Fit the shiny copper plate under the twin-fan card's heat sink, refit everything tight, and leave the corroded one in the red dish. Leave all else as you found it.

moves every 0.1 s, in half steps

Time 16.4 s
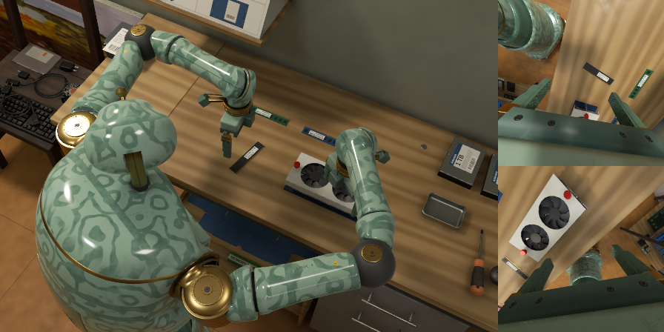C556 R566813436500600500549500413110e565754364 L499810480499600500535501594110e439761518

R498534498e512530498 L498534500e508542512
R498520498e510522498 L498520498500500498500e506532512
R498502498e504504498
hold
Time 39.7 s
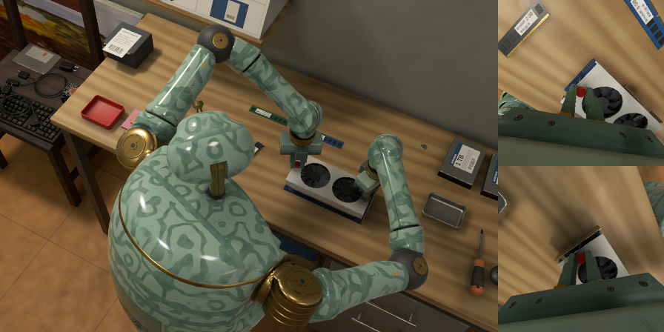C556 R590839452499600500421500439017e597800381 L544837478501600499600499502017e486745502

hold
R500500500500500500500 L500500500500500500500
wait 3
R500500500500510500512 L500500500502510500512
R500500500500552498500 L498500502502554500500
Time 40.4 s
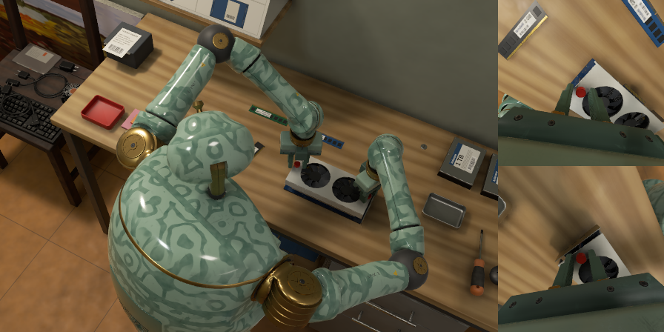C556 R590839452500600500417500445029e597800381 L544838478501600500600499494029e487746503

R502498500500596500500 L496500502500598500500
R500498500500616500500 L496500500500616500500
R500498498500618500500 L498500498500618500500
R498498498500618502500 L500500500500618500500
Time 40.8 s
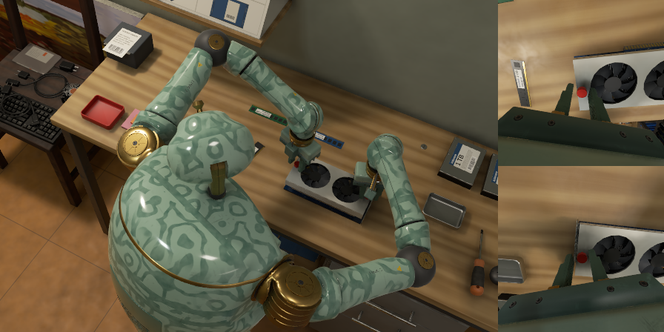C556 R591839452500600500404500527029e600794380 L543838479500600500560500420029e484753507

R498498500500620502500 L500498500498620500500
R498498500500618500500 L500498500498618498500
R500498498500618500500 L500500498500616498500
R500498498502618500500 L500500498500618500500
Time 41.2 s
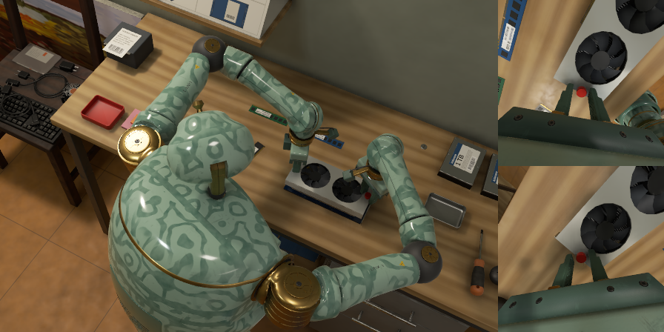C556 R591839452500600500461500592029e601787380 L543838479500600500476500403029e482762510

R500498500502618500500 L500498498500620500500
R498500500500620502500 L500498498500620498500e496528506
R498500500500620502500 L498500498500620498500
R498498498500618500500 L500500500500618500500
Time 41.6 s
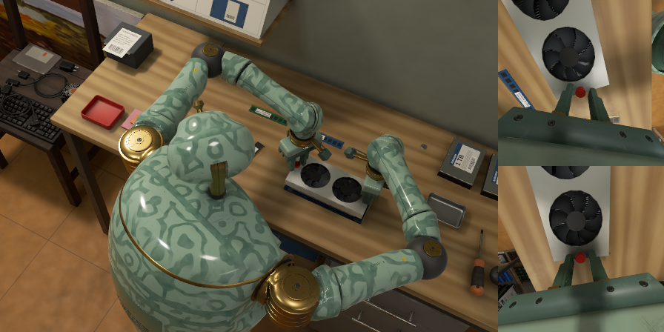C556 R591839452500600500548500588029e602781380 L543838479500600500409500459029e481769512

R498498498500620500500 L500498500500618500500
R498498500500620502500 L500498498500620500500
R500498500500618502500 L500500498500618498500
R500498500500618500500 L500500500498618498500
